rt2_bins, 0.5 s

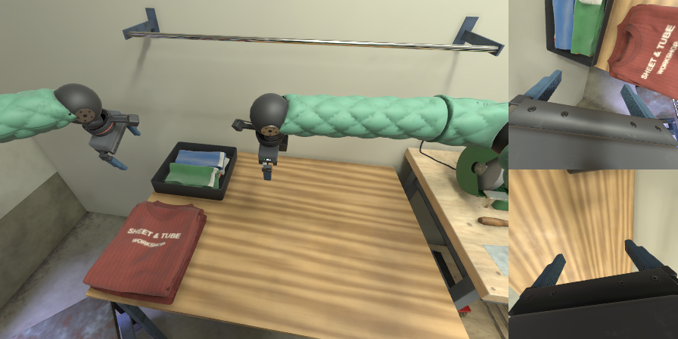R 683 -42 1105, 42 -6 -91, 90 -13 42, 110. L 721 387 1108, 42 -6 -91, -90 13 -42, 110. Base. Head 0 41. Camera 148 4 1535, 75 0 -66, 0 -100 0

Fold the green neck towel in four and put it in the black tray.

0 117 110 133 128 126 128 0 120 130 130 128 127 128 0 128 128 128 128 128
